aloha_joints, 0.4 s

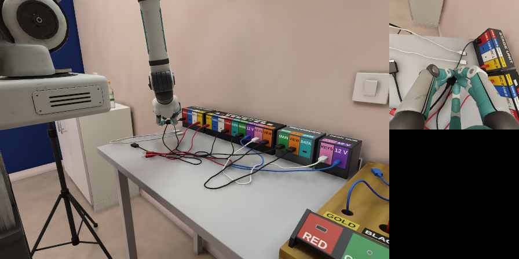R joints -6 38 135 -51 -42 119, 507 181 109, 45 57 -69, 58 -77 -26, 17, tips 0 -15 145, 12 -4 144, 8 11 144, -8 20 146, -19 -11 146. Torso joints 807. Base. Camera -31 -608 350, 62 72 -29, 75 -66 -3
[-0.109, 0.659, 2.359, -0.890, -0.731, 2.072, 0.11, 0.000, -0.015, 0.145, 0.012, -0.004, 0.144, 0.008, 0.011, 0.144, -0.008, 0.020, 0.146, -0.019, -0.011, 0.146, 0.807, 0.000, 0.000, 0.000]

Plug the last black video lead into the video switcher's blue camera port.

[-0.126, 0.657, 2.361, -0.528, -0.700, 2.001, 0.08, 0.000, -0.016, 0.145, 0.014, -0.004, 0.145, 0.010, 0.012, 0.144, -0.010, 0.015, 0.145, -0.018, -0.005, 0.145, 0.807, 0.000, 0.000, 0.000]
